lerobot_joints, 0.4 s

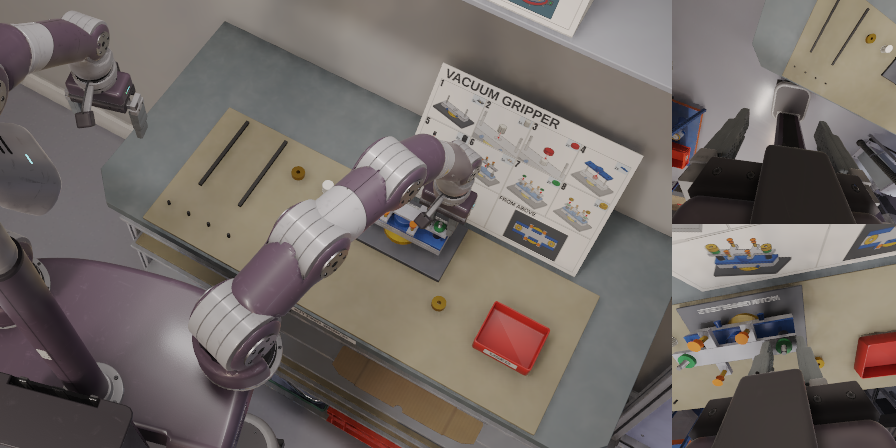R joints 31 68 10 63 0 40 -16, 495 -453 112, -1 0 -100, -25 -97 0, 34. L joints -8 1 27 103 0 49 7, 396 142 370, 0 0 -100, 0 -100 0, 94. Torso joints 921. Base. Camera -349 -407 1627, 46 9 -88, 25 -97 3
{"right_j1.pos": 31.2, "right_j2.pos": 67.7, "right_j3.pos": 10.3, "right_j4.pos": 62.5, "right_j5.pos": -0.2, "right_j6.pos": 39.7, "right_j7.pos": -16.5, "right_grip.pos": 36, "left_j1.pos": -7.7, "left_j2.pos": 1.1, "left_j3.pos": 27.3, "left_j4.pos": 102.7, "left_j5.pos": 0.3, "left_j6.pos": 48.5, "left_j7.pos": 7.5, "left_grip.pos": 100, "t1.pos": 920.7, "forward.pos": 0.0, "left.pos": 0.0, "turn_left.pos": 0.0}

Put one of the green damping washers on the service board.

{"right_j1.pos": 31.2, "right_j2.pos": 68.5, "right_j3.pos": 10.3, "right_j4.pos": 61.9, "right_j5.pos": -0.2, "right_j6.pos": 39.6, "right_j7.pos": -16.4, "right_grip.pos": 36, "left_j1.pos": -7.7, "left_j2.pos": 1.1, "left_j3.pos": 27.3, "left_j4.pos": 102.7, "left_j5.pos": 0.3, "left_j6.pos": 48.5, "left_j7.pos": 7.5, "left_grip.pos": 100, "t1.pos": 920.7, "forward.pos": 0.0, "left.pos": 0.0, "turn_left.pos": 0.0}
